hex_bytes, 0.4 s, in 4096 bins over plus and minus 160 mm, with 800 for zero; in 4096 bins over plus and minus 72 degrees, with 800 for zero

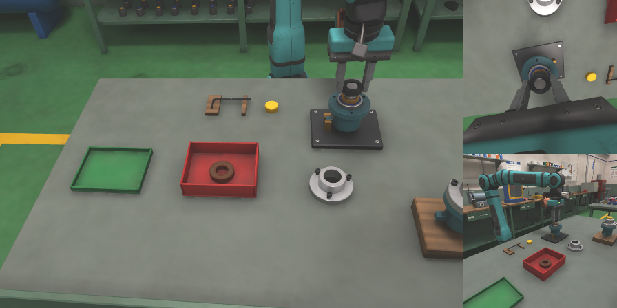R 209 533 677, 0 100 0, -100 0 5, 40. Camera 662, -5 73 68, 100 7 0

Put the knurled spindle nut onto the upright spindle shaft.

7FF7FB835800800800FF8
